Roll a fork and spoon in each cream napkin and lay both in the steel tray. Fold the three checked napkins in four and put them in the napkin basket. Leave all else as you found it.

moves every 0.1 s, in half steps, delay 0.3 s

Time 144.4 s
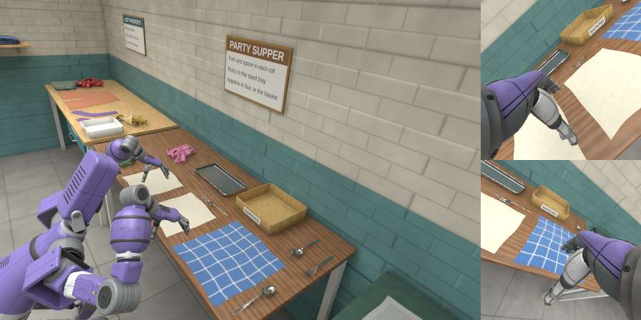C527 R455689459500600500590500544096t515488623i521606624m504606625r487607622e435690391 L412702570500600500410500456096t515512623i521394624m504394625r487393622e338699590

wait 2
R500502500 L500502500
Re498496496 Le494496501
hold
R500500500e495490491 Le490488500
Re495488488 Le487486500
Re493486486 Le484482500
R500502500e493486486 L500502500e484484500
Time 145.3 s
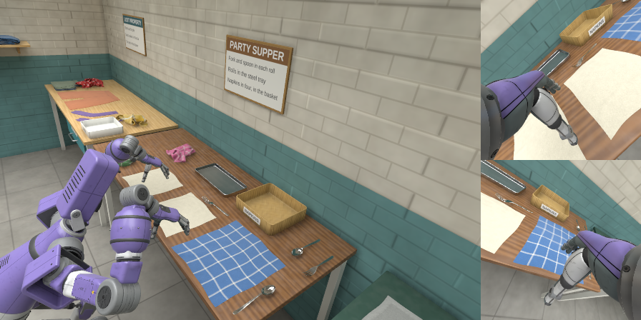C527 R455689459500600500590500544096t515488623i521606624m504606625r487607622e434689390 L412702570500600500410500456096t515512623i521394624m504394625r487393622e336697590

Re491484485 Le484482500
Re490480484 Le483478499
Re488480483 L500502500e481476498
Re490480484 Le483476499
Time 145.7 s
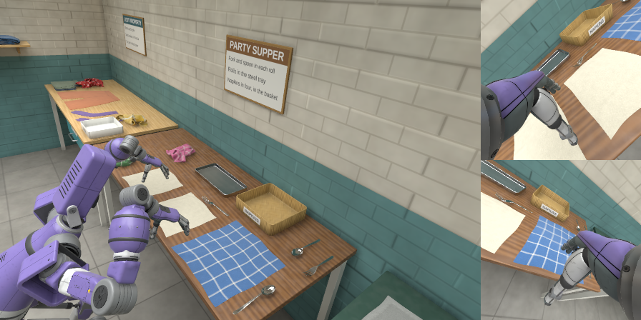C527 R455689459500600500590500544096t515488623i521606624m504606625r487607622e433685388 L412702570500600500410500456096t515512623i521394624m504394625r487393622e333693590

R500502500e488476483 Le481472498
Re485472480 Le478468498
Re487474484 Le480470499
Re489474486 Le484472497
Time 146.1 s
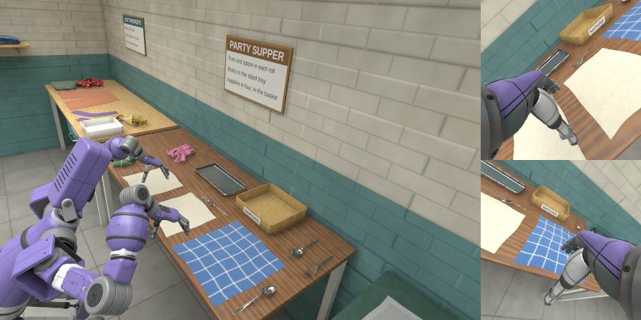C527 R455689459500600500590500544096t515488623i521606624m504606625r487607622e431681384 L412702570500600500410500456096t515512623i521394624m504394625r487393622e330688589

Re487472484 Le483470496
Re485470483 Le483466496
Re487472487 Le485472496
Re489474488 Le487472497
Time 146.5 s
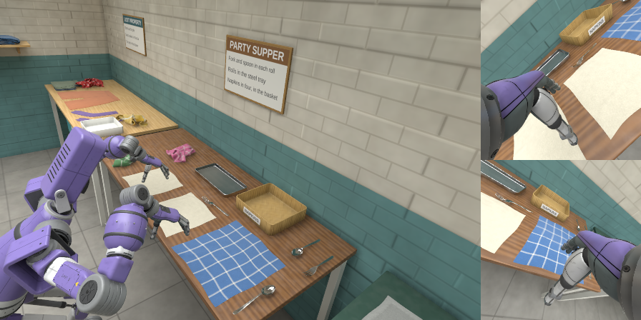C527 R455689459500600500590500544096t515488623i521606624m504606625r487607622e428675381 L412702570500600500410500456096t515512623i521394624m504394625r487393622e326682589

R500500500e490476490 Le487472497
Re490476490 Le490472497
Re490474490 Le490472497
Re490472490 Le490470497
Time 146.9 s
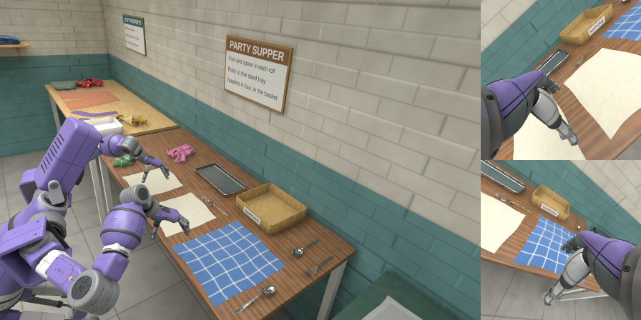C527 R455689459500600500590500543096t515488623i521606624m504606625r487607622e425669378 L412702570500600500410500456096t515512623i521394624m504394625r487393622e323675588

Re490470490 Le490468497
R500500500e489468491 Le490468497
Re491472492 Le493470496
Re492474494 Le491474498
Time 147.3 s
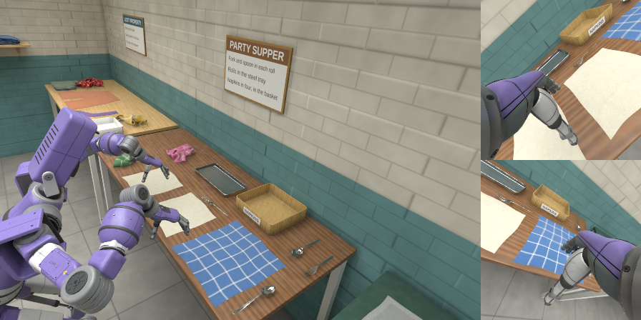C527 R455689459500600500590500544096t515488623i521606624m504606625r487607622e423663376 L412702570500600500410500456096t515512623i521394624m504394625r487393622e321669587

Re494476495 L500498500e494474498
Re495480496 Le497476497
Re495484496 Le496484499
R500498500e497484497 Le496484499
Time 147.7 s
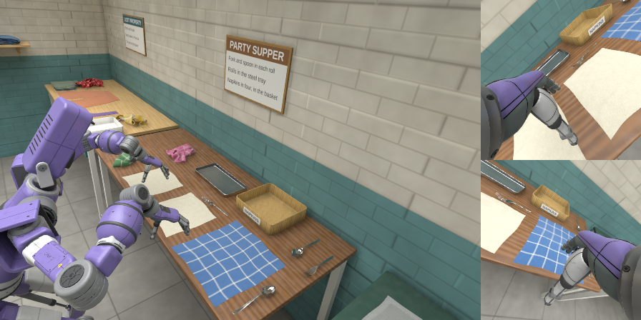C527 R455689459500600500590500544096t515488623i521606624m504606625r487607622e422658375 L412702570500600500410500456096t515512623i521394624m504394625r487393622e320663587

Re497486497
L500496500
R498498499e498494499 Le497496500
hold
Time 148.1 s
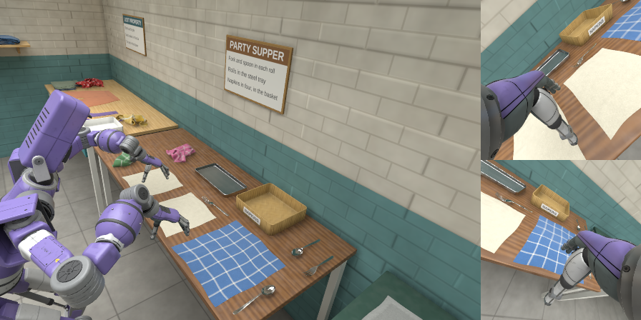C527 R455689459500600500590500544096t515488623i521606624m504606625r487607622e421654374 L412702570500600500410500456096t515512623i521394624m504394625r487393622e319660587

R500498500
hold
hold
hold
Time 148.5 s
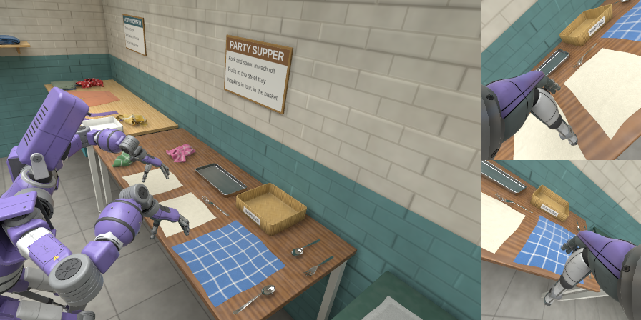C527 R455689459500600500590500544096t515488623i521606624m504606625r487607622e421654374 L412702570500600500410500456096t515512623i521394624m504394625r487393622e319659586

B506498507
B518493523
B534487542
B544484554
B548483558
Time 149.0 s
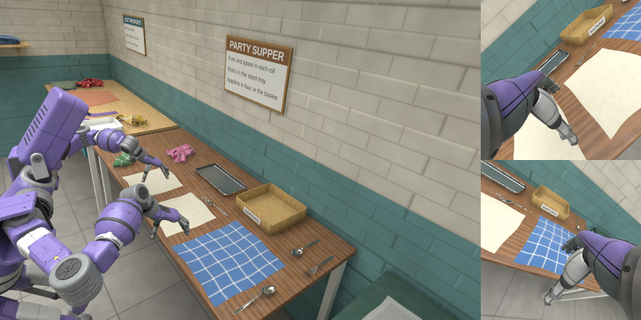C527 R456689461500600500589500545096t515488623i521606624m504606625r487607622e426654377 L411702571500600500411500455096t515512623i521394624m504394625r487393622e319659587

B543484552
B532488539
B517494521
hold
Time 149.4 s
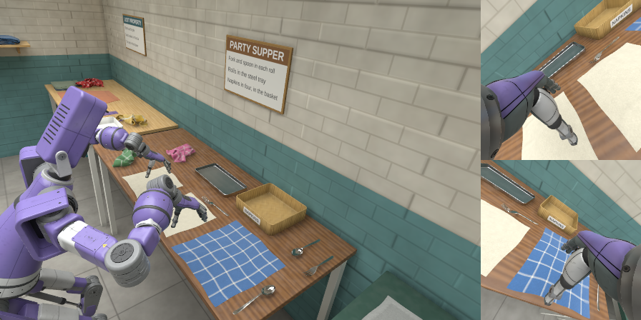C527 R474689484500600500582500558096t515488623i521606624m504606625r487607622e457654397 L413702587500600500419500442096t515512623i521394624m504394625r487393622e318659588

hold
hold
hold
hold
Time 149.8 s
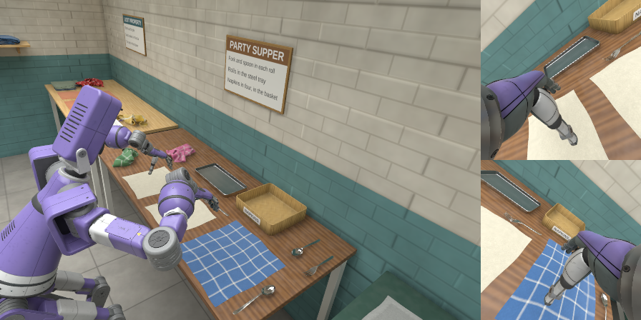C527 R479689493500600500578500562096t515488623i521606624m504606625r487607622e463654403 L412702592500600500422500438096t515512623i521394624m504394625r487393622e318659588

hold
hold
hold
Li501500500r500505501
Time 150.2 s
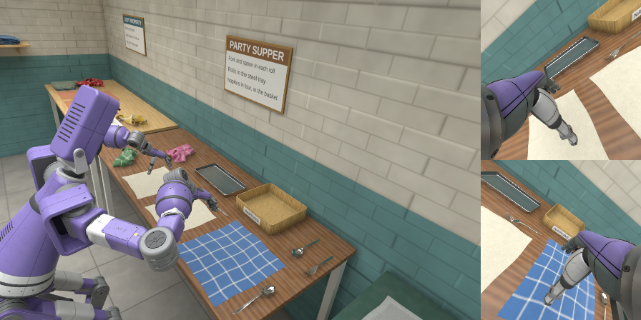C527 R478689493500600500578500562096t515488623i521606624m504606625r487607622e463654403 L412702592500600500422500438096t515512623i521394624m504394625r487393622e317659588

Lm501500500r500528499
Li502500500m502500500r501559478
Lr502557452
Lr503531449
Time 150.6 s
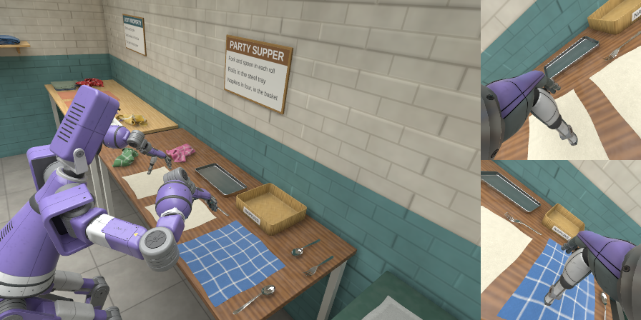C527 R478689493500600500578500562096t515488623i521606624m504606625r487607622e463654403 L412702592500600500422500438096t515512623i522394624m504394625r488397622e317659588

hold
Lr501501492
Lr500500497
Lr500500498
